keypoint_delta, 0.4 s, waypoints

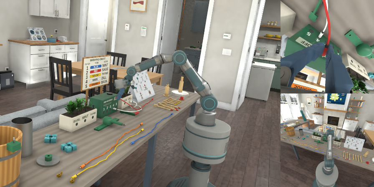R -112 591 2041, -34 94 6, -5 4 -100, 10. Base. Camera 743, 3 25 97, 99 -11 0

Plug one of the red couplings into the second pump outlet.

R439570449559516485543512498 B500500500
